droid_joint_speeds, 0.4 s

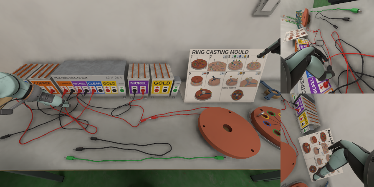R joints 112 110 -73 111 122 -87 28, 470 -410 343, 11 -27 -96, 93 36 0, 61, tips 13 -11 103, 13 89 104, 5 37 63. L joints 44 94 -37 107 128 -63 -63, 492 363 106, 40 19 -90, 0 98 21, 8, tips 15 -24 90, 15 -54 91, 6 -36 62. Torso joints 187. Base. Head 0 34. Camera 183 -1 507, 70 0 -72, 0 -100 0

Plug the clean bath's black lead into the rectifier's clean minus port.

[0.00, 0.00, 0.00, 0.00, 0.00, 0.00, 0.00, 0.25, 0.000, 0.000, 0.000, 0.000, 0.000, 0.000, 0.000, 0.000, 0.000, -0.12, 0.15, -0.01, -0.03, -0.20, 0.36, 0.33, 0.82, -0.003, 0.010, 0.000, -0.002, -0.013, 0.000, 0.000, 0.000, 0.000, 0.000, 0.000, 0.000, 0.000, 0.00, 0.00]
